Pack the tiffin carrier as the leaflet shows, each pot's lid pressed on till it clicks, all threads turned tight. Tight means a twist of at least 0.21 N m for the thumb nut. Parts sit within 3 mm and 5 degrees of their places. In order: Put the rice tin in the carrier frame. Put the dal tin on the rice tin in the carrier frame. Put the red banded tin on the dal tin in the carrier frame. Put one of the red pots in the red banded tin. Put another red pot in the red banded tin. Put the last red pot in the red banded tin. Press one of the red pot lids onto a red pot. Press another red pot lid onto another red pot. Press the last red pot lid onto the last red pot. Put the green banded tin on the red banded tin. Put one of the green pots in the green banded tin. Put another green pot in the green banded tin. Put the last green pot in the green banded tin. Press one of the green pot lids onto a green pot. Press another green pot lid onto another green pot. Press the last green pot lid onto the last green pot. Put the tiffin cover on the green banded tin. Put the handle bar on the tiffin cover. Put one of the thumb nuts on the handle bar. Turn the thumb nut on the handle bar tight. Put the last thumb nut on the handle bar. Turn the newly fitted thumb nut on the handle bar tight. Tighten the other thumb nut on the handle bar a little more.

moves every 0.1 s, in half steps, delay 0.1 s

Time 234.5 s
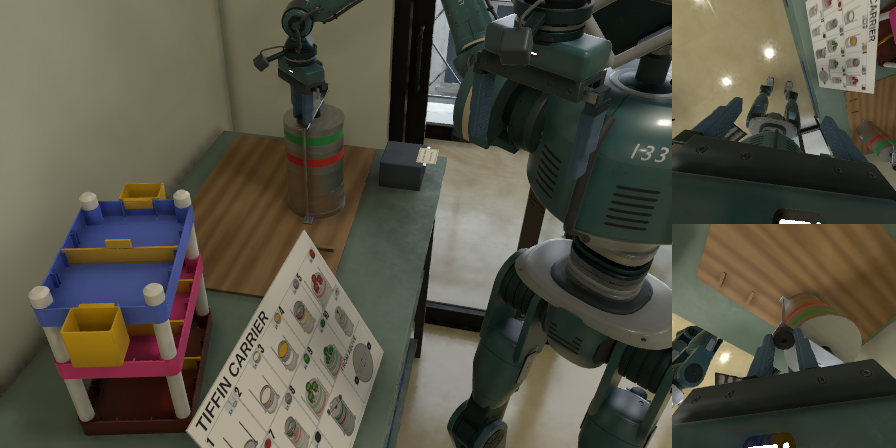C536 R477655554500600499445501584027e542562547 L545582395500600499434500575110e615544373

R501492502501596502500
R501492502501570502500
R501492502501528502500
R503494501
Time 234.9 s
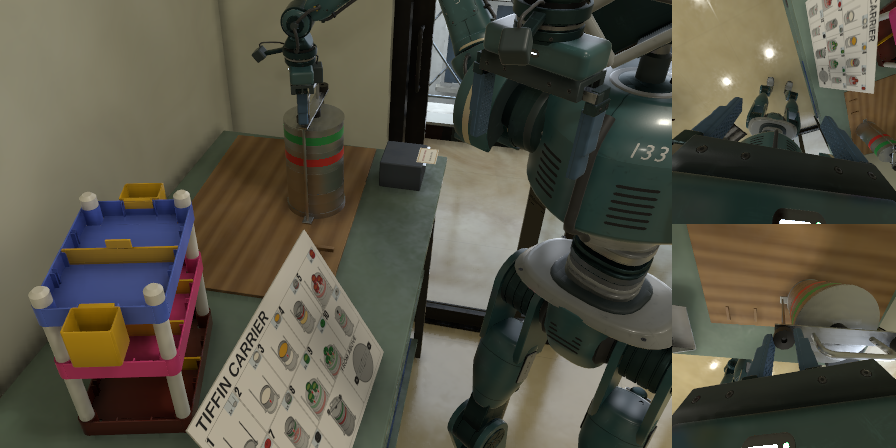C536 R477655554500600500493500600027e538558542 L545582395500600499434500575110e615544373

R503494501500500500500
R503494501500492500508
R503494501501450497500
R503496501501406497500
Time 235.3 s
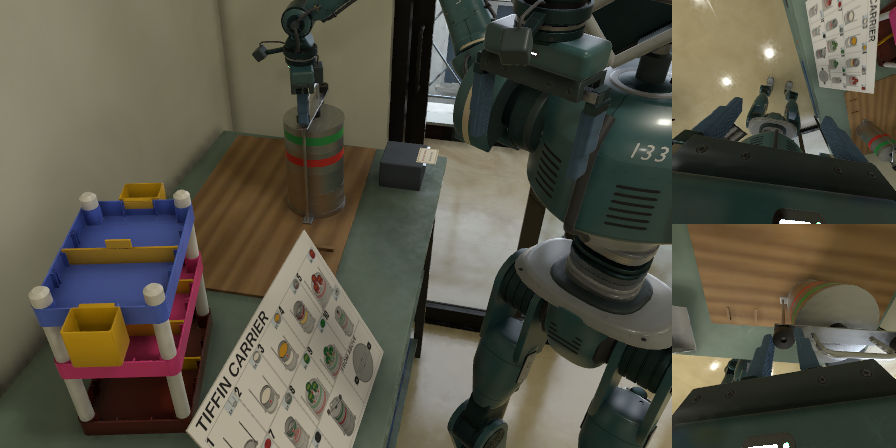C536 R477654555499600500488500599034e539558542 L545582395500600500434500575110e615544373

R502504499501382497500e525536541
R499504498499376498500
R499502498499376498500
R500502500501378497500
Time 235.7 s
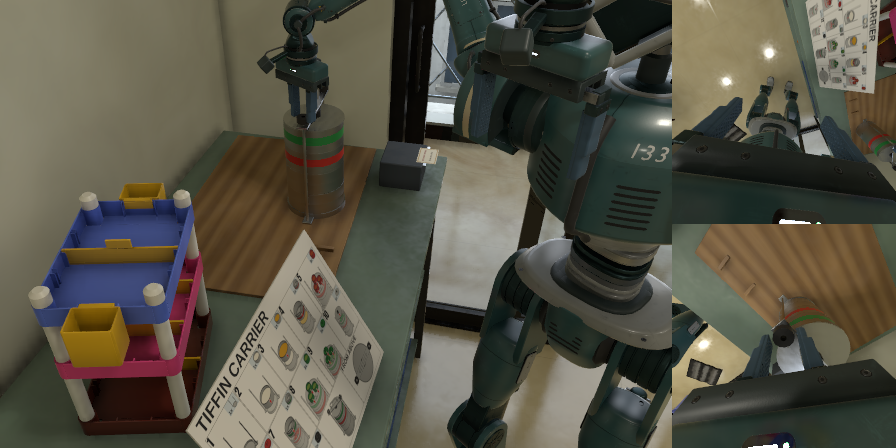C536 R477654555500600500418500557035e544564549 L545582395500600500434500575110e615544373

R500502500501378497500e516536530
R500502500501376497500
R500502500499376498500
R502500499499378498500
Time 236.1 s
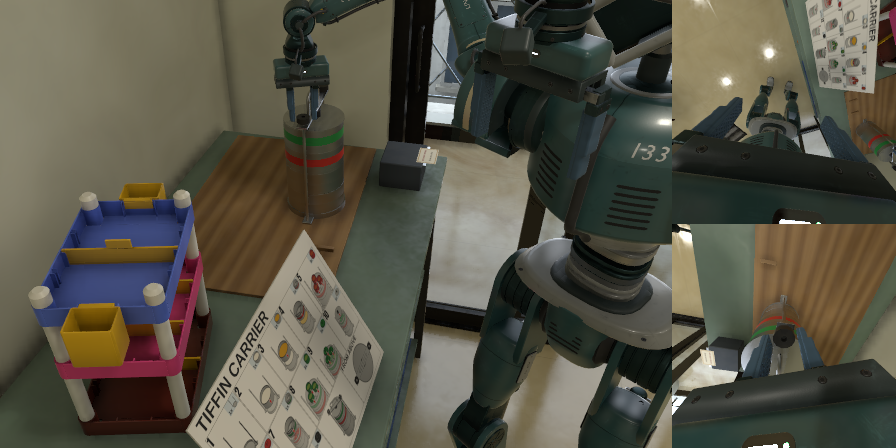C536 R477654555500600500404500472035e547571555 L545582395500600500434500575110e615544373

R499500498499378498500e513536520
R500502500499376498500
R500502500500376500500
R500500500500376500500
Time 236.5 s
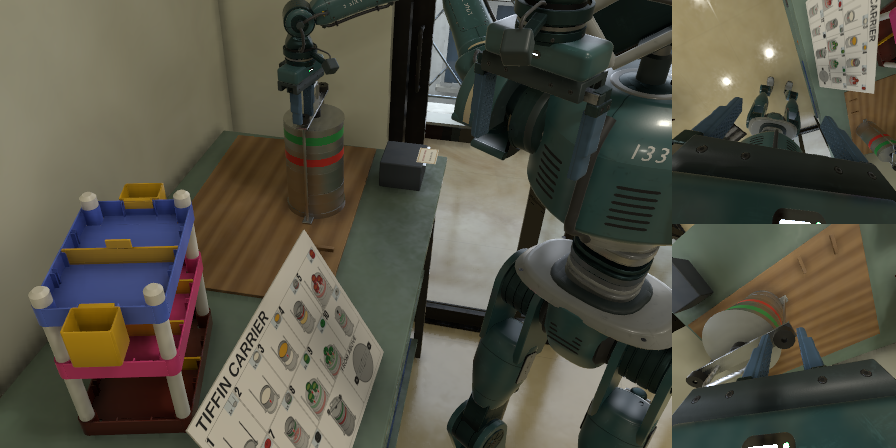C536 R477654555500600499462500408035e549578559 L545582395500600500434500575110e615545373

R502500499501376497500e505530513
R500500500501376497500
R500502500499376498500
R500500500499378498500
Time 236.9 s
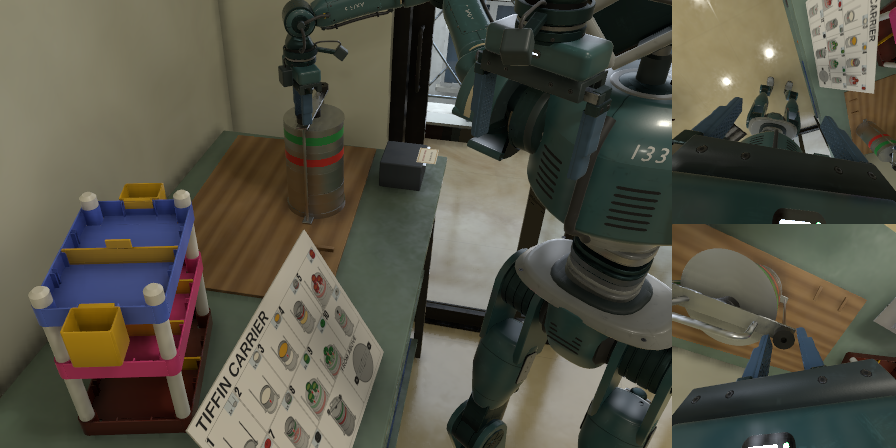C536 R477654555500600500548500412035e550584562 L545582395500600500434500575110e615545373

R500500500499376498500e503526510
R500500500499376498500
R500502500499376498500
R500500500499376498500
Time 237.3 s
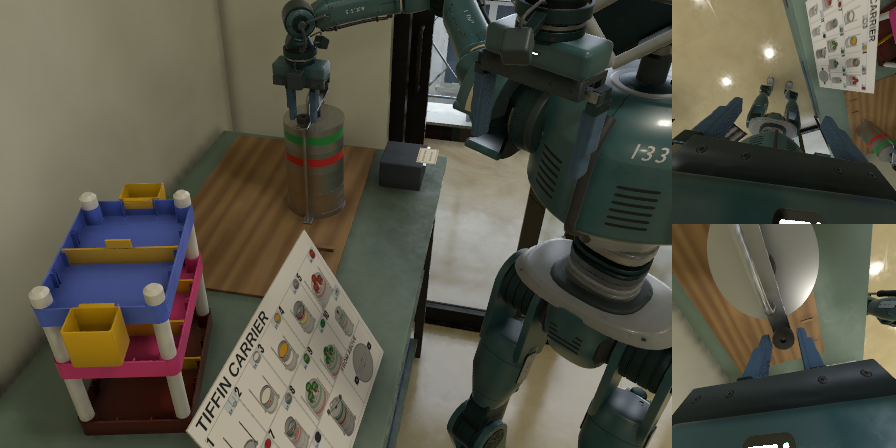C536 R477654555500600500598500483035e551589564 L545582395500600500434500575110e615544373

R499500498499378498500e504522507
R500500500499378498500
R500502500499376498500
R500500500499376498500e500520504
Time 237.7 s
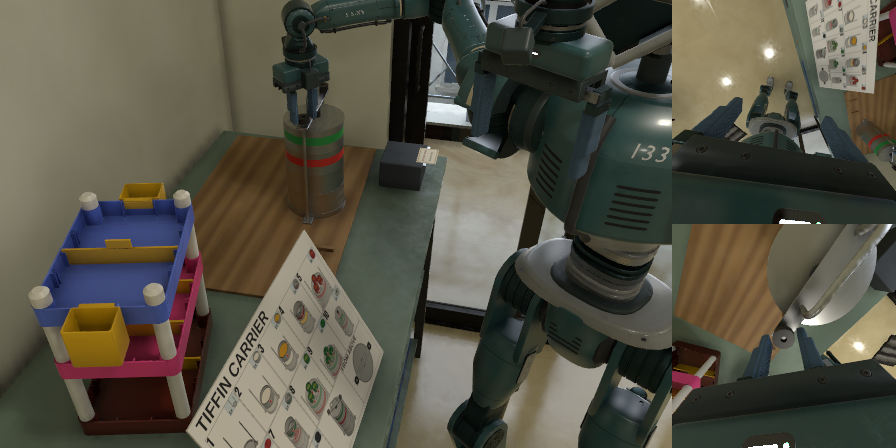C536 R477654555500600500576500566035e551593565 L545582395500600500434500575110e615544373

R501500497499376498500
R500500500500384500500
R500500500500426500500
R500500500
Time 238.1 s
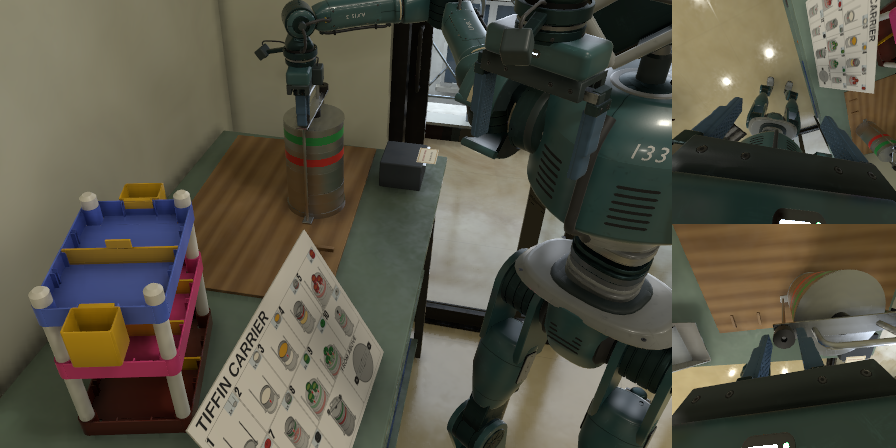C536 R477654555500600500502500600035e551596566 L545582395500600500434500575110e615544373

R500500500500496500500
hold
R500500500
R500500500500508500490
R500500500500550500500
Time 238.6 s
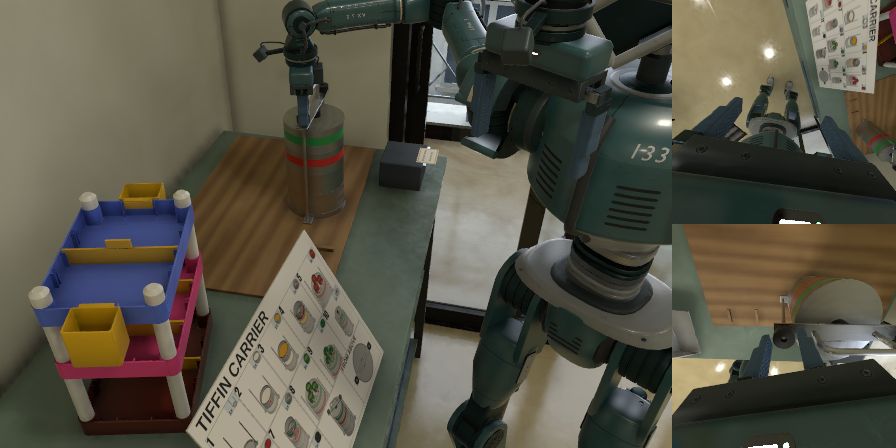C536 R477654555500600500497500600035e551596566 L545582395500600500434500575110e615544373

R500500500500594500500e499492498
R500500500501618502500
R500500500501622502500
R501500502501624502500e501486497
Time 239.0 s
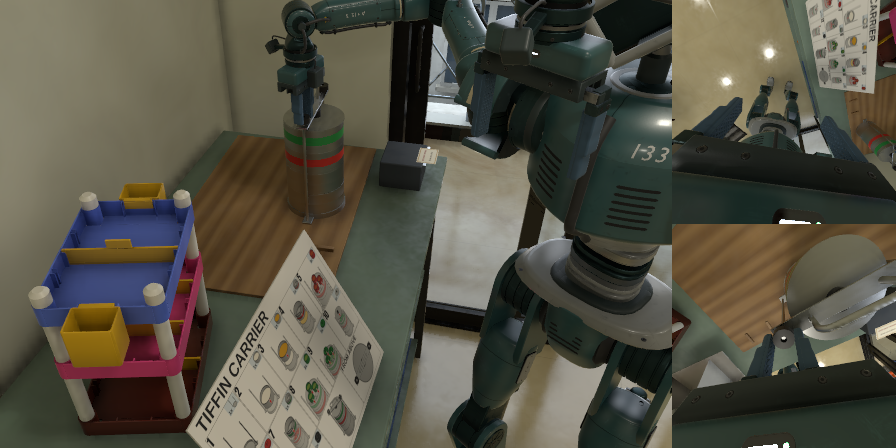C536 R477654554500600500559500581028e551594565 L545582395500600500434500575110e615544373

R501500502501624502500
R501498502501624502500
R501498502501624502500
R502498504501624502500e502484495
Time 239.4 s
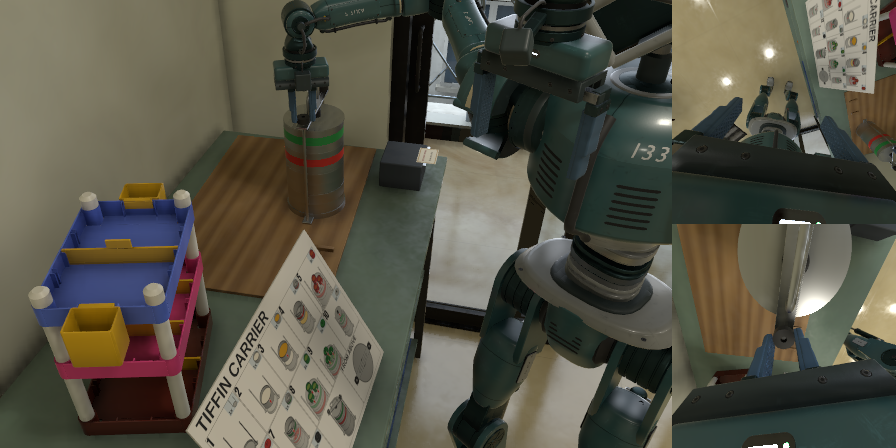C536 R476654554500600500600500505028e551591564 L545582395500600500434500575110e615544373

R502498504501624502500
R502498504501624502500
R504498503501624502500
R504498503501624502500e498478492
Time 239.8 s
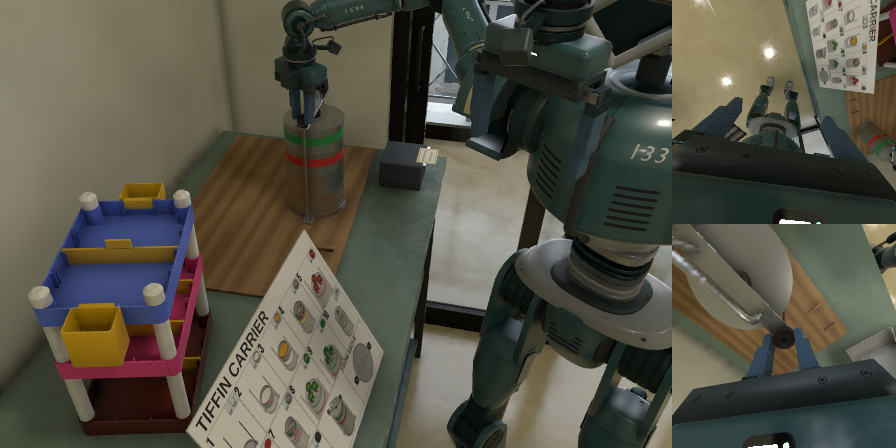C536 R476655554500600499567499425028e550587563 L545582395500600500434500575110e615544373

R503498501503624501500
R501496502503624501500
R501496502501624502500
R501496502501624502500e496476488
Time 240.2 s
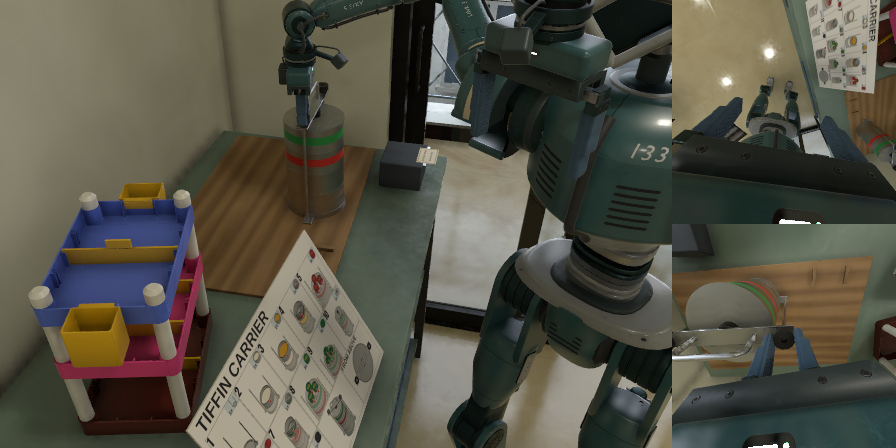C536 R476655554500600500483500401027e550581561 L545582395500600499434500575110e615544373

R501496502501622502500
R501496502501622502500
R501496502501624502500
R501494502501624502500
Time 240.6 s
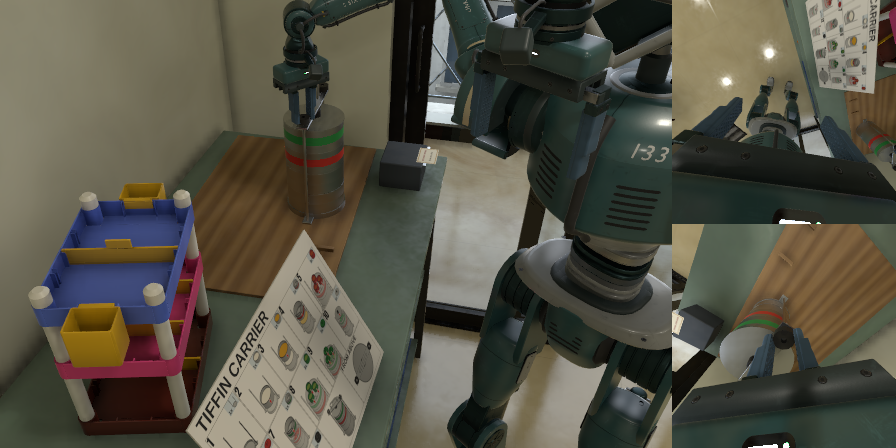C536 R477655554500600500413500450027e548576558 L545582395500600499434500575110e615544373

R501494502501624502500e488466477
R501494502501624502500
R501494502501622502500
R501494502501624502500
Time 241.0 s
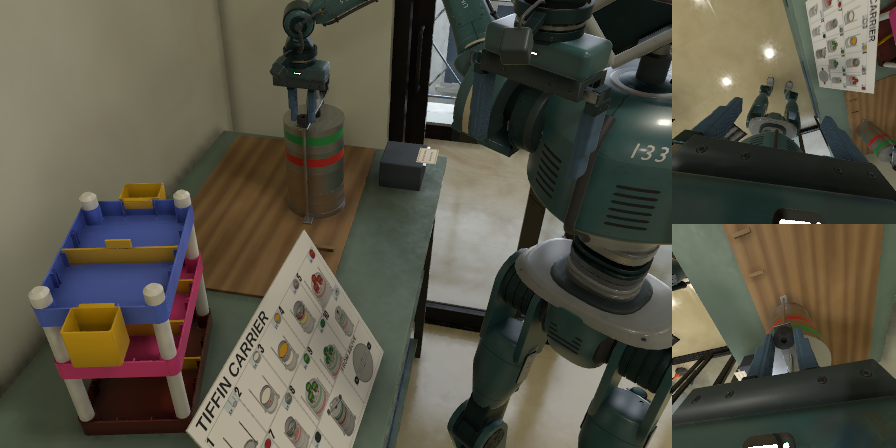C536 R477655554500600500407500537027e545569553 L545582395500600499434500575110e615544373

R501492502501624502500e483466466
R499492503501624502500e480468465
R499492503501614502500e479468464
R501492502501574502500e486476473
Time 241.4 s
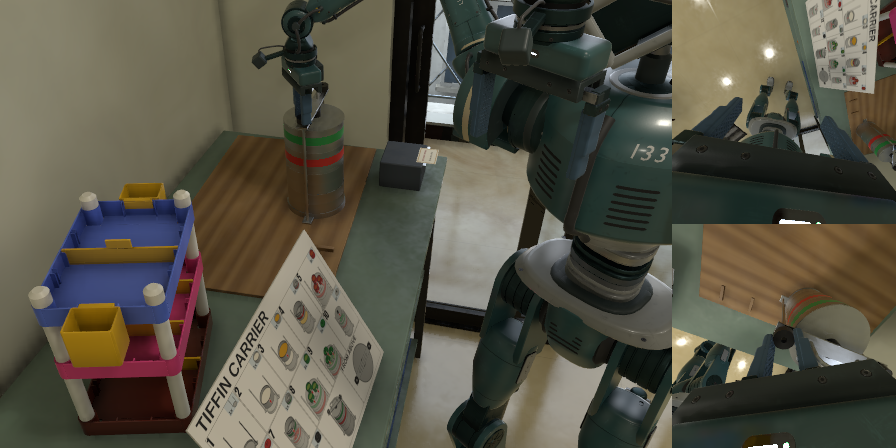C536 R477655554500600499469501595027e541562546 L545582395500600499434500575110e615544373

R501492502503530501500e496490488
Re503496496
hold
R502498499500500500500
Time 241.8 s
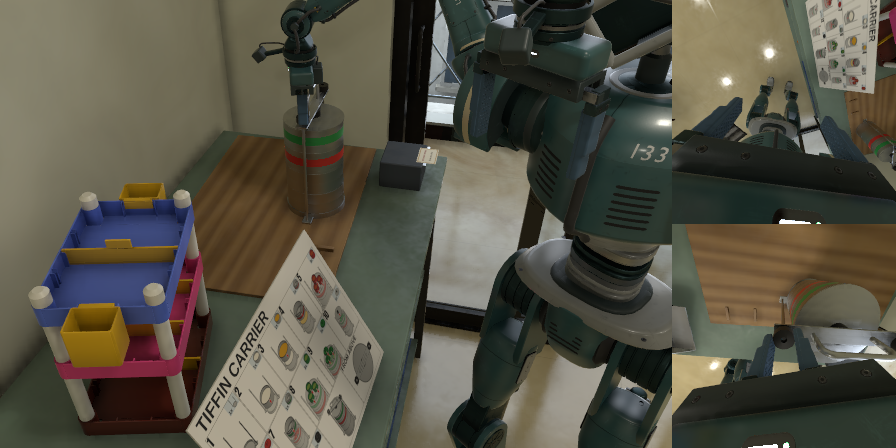C536 R477655555500600500492500600027e539559543 L545582395500600499434500575110e615544373

hold
hold
hold
R500500500
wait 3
R500500500500492500509
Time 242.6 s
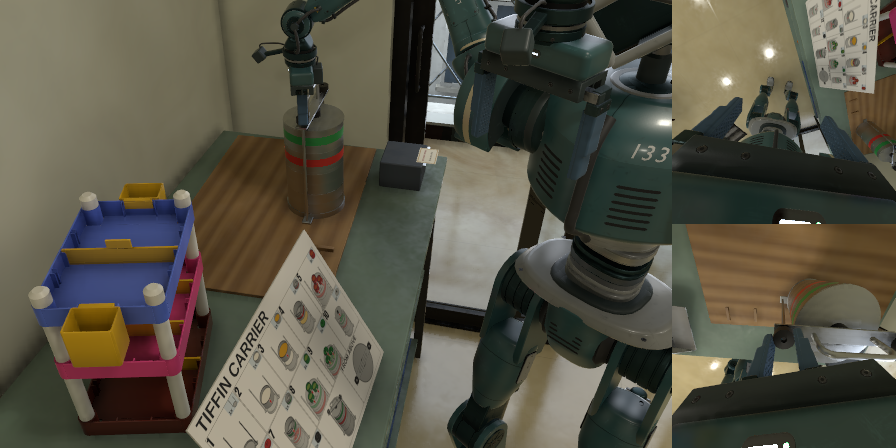C536 R477655554500600500492500600027e539559543 L545582395500600500434500575110e615544373

R501496502500450500500
R503494501499404498500
R503496501501382497500e526532538
R500500500501378497500
